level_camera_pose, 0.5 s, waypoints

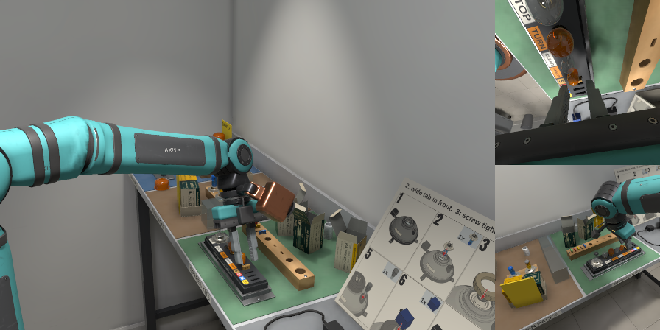R 7 573 915, 18 90 -39, 90 0 43, 26. Camera 636, 1 36 93, 100 -2 0
R502643479518590461590500543026

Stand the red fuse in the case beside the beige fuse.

R505633506
